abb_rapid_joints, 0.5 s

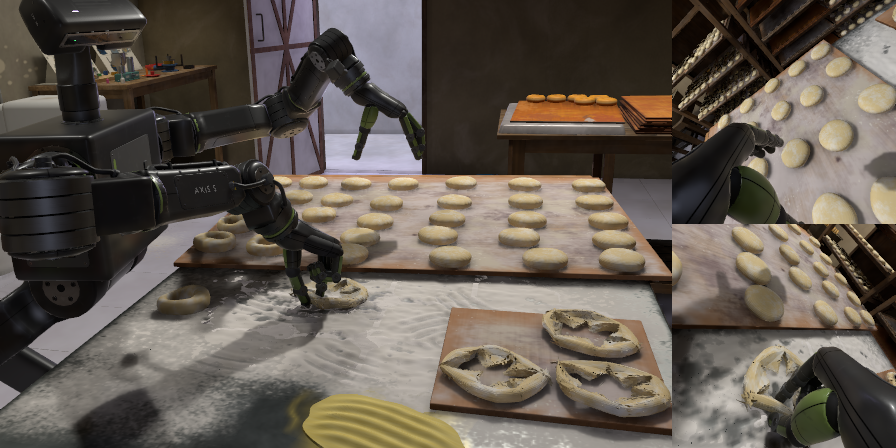R joints 111 58 -111 126 76 -48 35, 426 -143 16, 1 1 -100, 77 64 1, 3, tips 15 33 125, 16 58 127, 7 43 71, -10 40 63, -21 39 56. L joints 91 41 -60 101 65 -100 51, 531 184 165, 0 0 -100, -100 0 0, 96, tips 15 12 123, 21 -106 124, 4 -106 125, -13 -107 122, -28 -104 102. Torso joints 217. Base. Camera 581 -1096 439, -11 95 -31, 99 11 -4
T_ROB_R: MoveAbsJ [111.0,58.0,-111.3,126.2,75.9,-48.0,35.4], vmax, fine, tool0;
T_ROB_R: g_MoveTo 2.8;
T_ROB_R: Set_thumb [14.6,32.6,125.1];
T_ROB_R: Set_index [16.5,57.5,126.5];
T_ROB_R: Set_middle [6.6,43.3,70.7];
T_ROB_R: Set_ring [-9.5,39.9,62.7];
T_ROB_R: Set_little [-21.1,39.1,56.5];
T_ROB_L: MoveAbsJ [91.3,40.6,-59.5,100.7,64.8,-99.6,50.8], vmax, fine, tool0;
T_ROB_L: g_MoveTo 96.0;
T_ROB_L: Set_thumb [15.1,12.0,123.1];
T_ROB_L: Set_index [21.1,-105.7,124.2];
T_ROB_L: Set_middle [4.0,-106.2,125.3];
T_ROB_L: Set_ring [-12.5,-106.9,121.5];
T_ROB_L: Set_little [-28.1,-104.4,102.2];
Set_torso [216.5];
Set_base [0.0,0.0,0.0];

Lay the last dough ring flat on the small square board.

T_ROB_R: MoveAbsJ [116.5,57.5,-109.5,125.0,83.2,-51.3,33.7], vmax, fine, tool0;
T_ROB_R: g_MoveTo 0.5;
T_ROB_R: Set_thumb [15.5,39.5,123.5];
T_ROB_R: Set_index [17.6,49.2,124.1];
T_ROB_R: Set_middle [6.6,44.3,68.0];
T_ROB_R: Set_ring [-10.5,41.0,60.3];
T_ROB_R: Set_little [-21.1,39.6,55.7];
T_ROB_L: MoveAbsJ [91.2,40.6,-59.5,100.9,64.8,-99.6,50.9], vmax, fine, tool0;
